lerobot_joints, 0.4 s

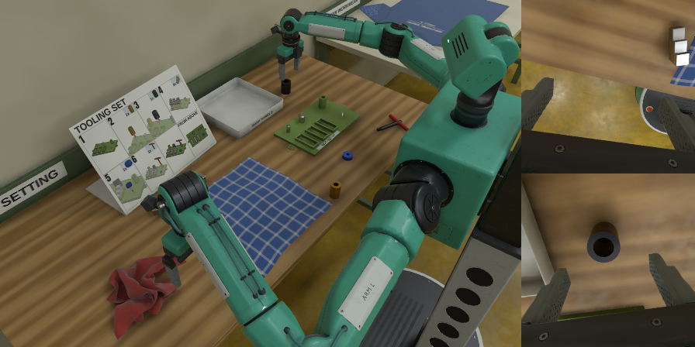R joints 88 34 -85 53 87 -92 22, 773 -353 95, 0 0 -100, -5 -100 0, 83. L joints -37 83 62 110 93 -115 15, 390 582 224, 0 0 -100, 0 -100 0, 110. Torso joints 563. Base. Camera -62 946 1023, 43 -58 -69, -80 -60 -1
{"right_j1.pos": 88.2, "right_j2.pos": 33.9, "right_j3.pos": -85.2, "right_j4.pos": 53.2, "right_j5.pos": 86.5, "right_j6.pos": -91.8, "right_j7.pos": 22.1, "right_grip.pos": 75, "left_j1.pos": -36.9, "left_j2.pos": 83.1, "left_j3.pos": 62.3, "left_j4.pos": 109.9, "left_j5.pos": 93.4, "left_j6.pos": -115.5, "left_j7.pos": 15.3, "left_grip.pos": 100, "t1.pos": 563.2, "forward.pos": 0.0, "left.pos": 0.0, "turn_left.pos": 0.0}

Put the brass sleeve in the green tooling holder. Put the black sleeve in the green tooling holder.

{"right_j1.pos": 88.2, "right_j2.pos": 33.9, "right_j3.pos": -85.2, "right_j4.pos": 53.2, "right_j5.pos": 86.5, "right_j6.pos": -91.8, "right_j7.pos": 22.1, "right_grip.pos": 75, "left_j1.pos": -37.0, "left_j2.pos": 82.4, "left_j3.pos": 61.7, "left_j4.pos": 110.2, "left_j5.pos": 93.8, "left_j6.pos": -114.7, "left_j7.pos": 16.7, "left_grip.pos": 100, "t1.pos": 563.2, "forward.pos": 0.0, "left.pos": 0.0, "turn_left.pos": 0.0}
